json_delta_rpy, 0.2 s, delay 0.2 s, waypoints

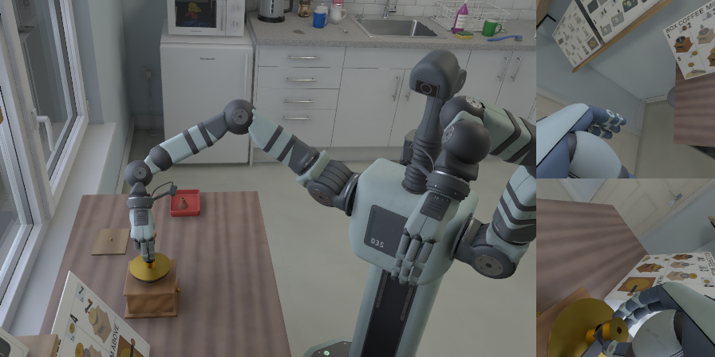R 452 -513 170, 0 1 -100, 69 72 0, 19, tips 11 22 104, 20 55 105, 5 53 105, -9 36 47. L 452 109 505, 0 0 -100, -100 0 0, 81, tips 13 10 103, 18 -89 104, 3 -89 105, -11 -90 102. Base. Camera 1088 230 1023, -71 -45 -54, -57 82 7

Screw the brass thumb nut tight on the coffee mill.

{"right": {"position": {"x": -1.0, "y": 1.1, "z": -1.1}, "rotation": {"roll": -0.6, "pitch": 0.0, "yaw": -46.9}, "grip": 0.05, "thumb": {"thumb_x": 4.4, "thumb_y": 17.4, "thumb_z": -5.1}, "index": {"index_x": -1.5, "index_y": -8.9, "index_z": -2.6}, "middle": {"middle_x": 0.1, "middle_y": -5.6, "middle_z": -2.9}, "ring": {"ring_x": 0.0, "ring_y": -0.3, "ring_z": 0.5}}, "left": {"position": {"x": 0.0, "y": 0.3, "z": -0.1}, "rotation": {"roll": -0.1, "pitch": -0.1, "yaw": 0.0}}, "base": {"forward": -0.1, "left": 0.1, "turn_left": 0.0}}
